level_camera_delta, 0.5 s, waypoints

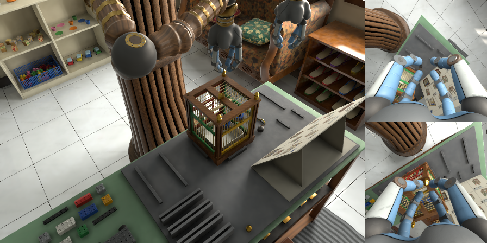R 117 653 896, 2 100 0, 78 -2 -63, 28, tips 0 -23 178, 24 0 179, 0 24 179, -24 0 178. L 378 632 1003, 0 100 0, 86 0 51, 36, tips 0 28 179, 28 0 179, 0 -28 179, -28 1 178. Base. Camera 973, -5 73 68, 100 7 0

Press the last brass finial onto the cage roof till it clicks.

R514470417499500499492t500504498i494500497m500493497r506500498 L500500500500500500499i500499499m501500499r499500500 B500500500
